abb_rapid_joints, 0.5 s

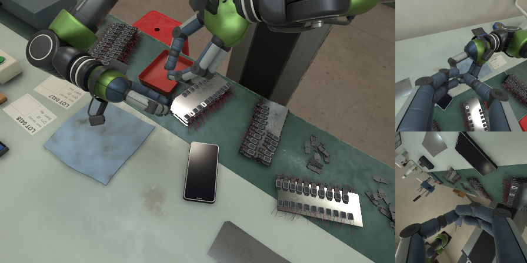R joints 8 7 54 88 -100 100, 377 -54 184, -42 79 -45, -47 -61 -63, 0, tips 0 -12 130, 12 0 126, -12 10 130. L joints -32 -24 120 49 -60 68, 362 -47 289, 55 -37 -75, -48 -87 8, 7, tips 0 13 146, 12 -11 146, -12 -12 146. Torso joints 818. Camera 637 151 621, -49 -25 -84, -56 82 9
T_ROB_R: MoveAbsJ [8.3,6.8,53.6,88.4,-99.9,99.8], vmax, fine, tool0;
T_ROB_R: g_MoveTo 0.0;
T_ROB_R: Set_thumb [0.0,-11.9,129.6];
T_ROB_R: Set_index [11.5,0.0,126.3];
T_ROB_R: Set_middle [-11.5,10.3,130.1];
T_ROB_L: MoveAbsJ [-32.5,-23.9,120.0,48.8,-60.3,68.4], vmax, fine, tool0;
T_ROB_L: g_MoveTo 7.5;
T_ROB_L: Set_thumb [0.0,13.0,145.7];
T_ROB_L: Set_index [11.5,-11.5,146.2];
T_ROB_L: Set_middle [-11.5,-11.7,146.3];
Set_torso [817.7];

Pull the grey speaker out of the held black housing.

T_ROB_R: MoveAbsJ [10.8,9.2,48.7,97.1,-98.8,110.1], vmax, fine, tool0;
T_ROB_R: Set_thumb [0.0,-3.5,124.5];
T_ROB_R: Set_index [11.5,0.3,125.9];
T_ROB_R: Set_middle [-11.5,-1.7,123.1];
T_ROB_L: MoveAbsJ [-32.5,-23.9,120.0,48.7,-60.4,68.4], vmax, fine, tool0;
T_ROB_L: g_MoveTo 7.4;
T_ROB_L: Set_thumb [0.0,13.2,145.8];
T_ROB_L: Set_index [11.5,-11.6,146.2];
T_ROB_L: Set_middle [-11.5,-11.4,146.3];
